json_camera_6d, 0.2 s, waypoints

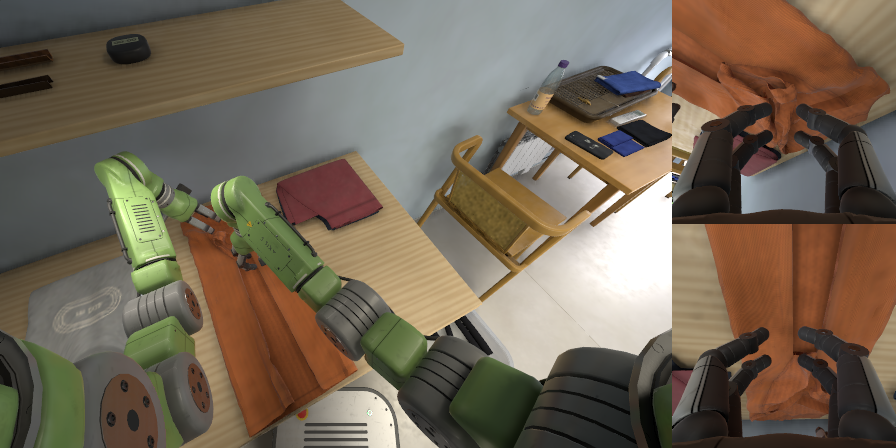R -205 87 756, -6 53 85, -86 40 -32, 31, tips 18 -24 147, 18 24 147, -18 24 147, -18 -24 147. L -362 -5 798, 28 38 88, -86 -31 40, 26, tips 18 21 146, 18 -21 146, -18 -21 147, -18 21 147. Base. Head 0 54. Camera 748, 0 -58 -81
{"right": {"position": [-0.205, 0.087, 0.756], "rotation": [0.510, 0.745, -0.430, -0.858, 0.404, -0.318], "gripper": 0.031, "thumb": [0.018, -0.024, 0.147], "index": [0.018, 0.024, 0.147], "middle": [-0.018, 0.024, 0.147], "ring": [-0.018, -0.024, 0.147]}, "left": {"position": [-0.362, -0.005, 0.798], "rotation": [-0.426, 0.873, -0.239, -0.861, -0.310, 0.403], "gripper": 0.026, "thumb": [0.018, 0.021, 0.146], "index": [0.018, -0.021, 0.146], "middle": [-0.018, -0.021, 0.147], "ring": [-0.018, 0.021, 0.147]}, "base": [0.000, 0.000, 0.000], "head": [-0.001, 0.950]}

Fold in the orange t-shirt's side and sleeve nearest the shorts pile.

{"right": {"position": [-0.206, 0.088, 0.759], "rotation": [0.510, 0.745, -0.429, -0.858, 0.404, -0.317], "gripper": 0.031, "thumb": [0.018, -0.024, 0.147], "index": [0.018, 0.023, 0.147], "middle": [-0.018, 0.024, 0.147], "ring": [-0.018, -0.024, 0.147]}, "left": {"position": [-0.362, -0.005, 0.799], "rotation": [-0.427, 0.872, -0.239, -0.861, -0.311, 0.403], "gripper": 0.026, "thumb": [0.018, 0.020, 0.146], "index": [0.018, -0.021, 0.146], "middle": [-0.018, -0.021, 0.147], "ring": [-0.018, 0.021, 0.147]}, "base": [0.000, 0.000, 0.000], "head": [-0.001, 0.949]}
